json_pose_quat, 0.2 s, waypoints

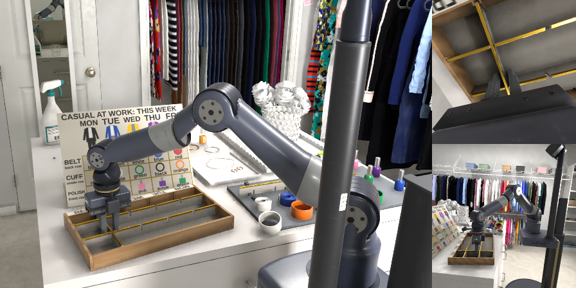R 462 459 942, 0 0 -100, 16 -99 0, 20. Base. Camera -624 626 1592, 86 -37 -34, -39 -92 3
{"arm": {"position": [0.462, 0.459, 0.942], "rotation": [0.002, 0.997, 0.078, -0.002], "gripper": 0.020}, "base": [0.000, 0.000, 0.000]}

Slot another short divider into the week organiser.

{"arm": {"position": [0.462, 0.459, 0.973], "rotation": [0.001, 0.997, 0.078, -0.002]}}
